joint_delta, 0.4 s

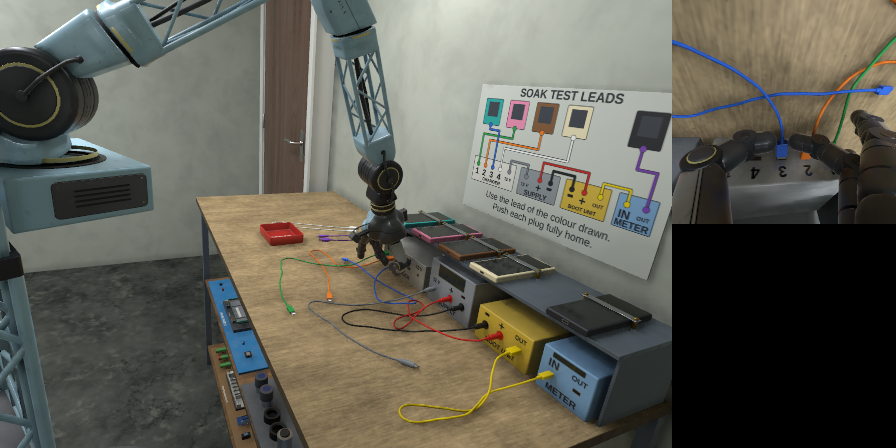R joints 33 53 12 106 -2 6 -95, 729 -250 38, 32 2 -95, 31 94 12, 14, tips 0 -21 159, 30 96 176, 0 16 161, -30 96 175. Torso joints 621. Base. Camera -140 -821 489, 71 63 -32, 68 -73 7

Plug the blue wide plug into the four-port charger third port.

R522504521506500487495503t500500500i500526484m500503499r500526484 B500500500
